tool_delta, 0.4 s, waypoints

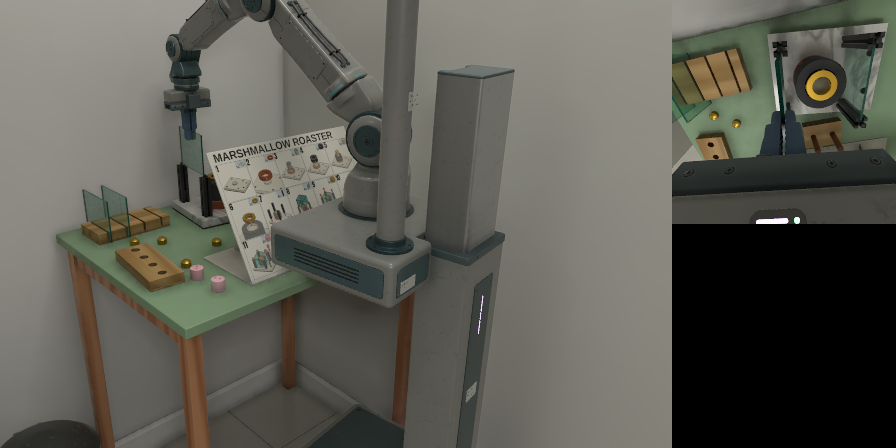R -381 384 1589, 1 100 -1, 79 0 62, 3. Base. Camera 617, 1 37 93, 100 -2 0

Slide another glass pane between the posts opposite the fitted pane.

R499500510500500501497 B500500500
